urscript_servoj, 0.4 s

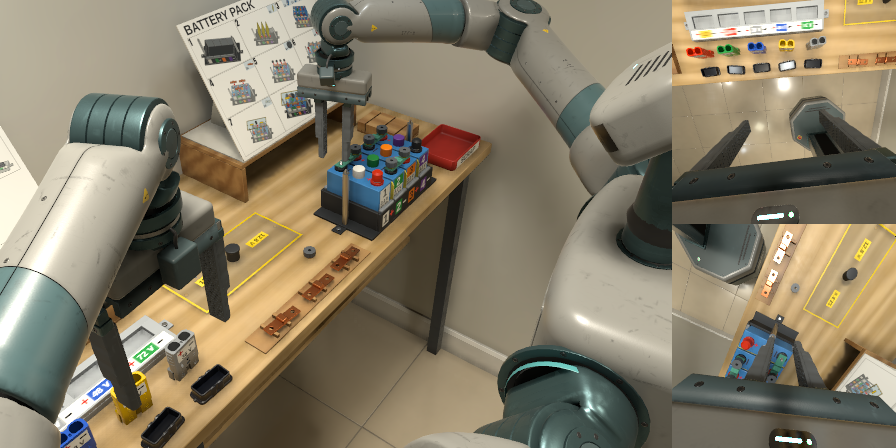R joints 106 48 -95 96 -78 96 124, 620 -307 176, 0 1 -100, 97 25 0, 36. L joints 124 56 -92 120 -60 102 -113, 451 287 292, 0 0 -100, 0 -100 0, 128. Torso joints 618. Base. Camera 81 565 803, 41 -67 -62, -85 -53 0
servoj([1.8456, 0.8373, -1.6496, 1.6748, -1.3695, 1.6723, 2.1561]) # right
rq_move(184) # right
servoj([2.1673, 0.9730, -1.6110, 2.0874, -1.0496, 1.7884, -1.9748]) # left
rq_move(0) # left
set_torso([0.618])
set_base([0.000, 0.000, 0.0000])

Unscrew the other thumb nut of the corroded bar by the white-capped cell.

servoj([1.8598, 0.9269, -1.6862, 1.5727, -1.3957, 1.6918, 2.6513]) # right
set_base([0.000, 0.000, -0.0001])
